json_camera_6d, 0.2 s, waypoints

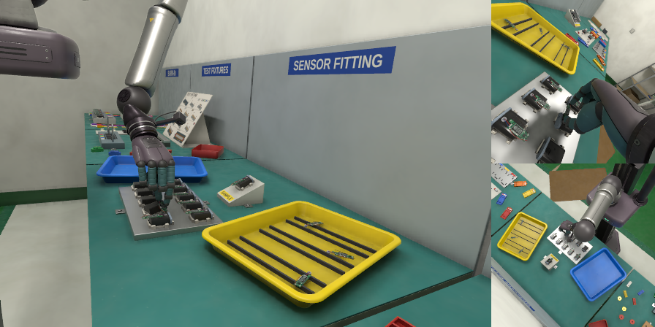R -181 73 672, 1 99 15, 59 12 -80, 16, tips 15 24 124, 15 67 125, 6 43 74, -10 40 67, -21 39 60. Base. Camera 1096, 7 -97 -23
{"arm": {"position": [-0.181, 0.073, 0.672], "rotation": [0.807, -0.096, 0.583, 0.591, 0.119, -0.798], "gripper": 0.016, "thumb": [0.015, 0.024, 0.124], "index": [0.015, 0.067, 0.125], "middle": [0.006, 0.043, 0.074], "ring": [-0.010, 0.040, 0.067], "little": [-0.021, 0.039, 0.060]}, "base": [0.000, 0.000, 0.000]}

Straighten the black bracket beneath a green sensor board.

{"arm": {"position": [-0.175, 0.074, 0.679], "rotation": [0.557, -0.155, 0.816, 0.831, 0.109, -0.546], "gripper": 0.016, "thumb": [0.016, 0.025, 0.124], "index": [0.015, 0.068, 0.125], "middle": [0.006, 0.043, 0.074], "ring": [-0.010, 0.040, 0.067], "little": [-0.021, 0.039, 0.060]}, "base": [0.000, 0.000, 0.000]}
